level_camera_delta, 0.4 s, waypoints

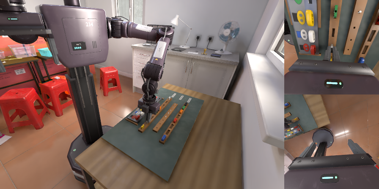R -307 114 353, 0 100 0, -75 0 -66, 110. L 48 487 554, 0 100 0, 83 0 -55, 6. Base. Camera 536, 2 50 86, 100 -3 0

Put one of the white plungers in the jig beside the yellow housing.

R500500500 L502469517500500500501 B500500500
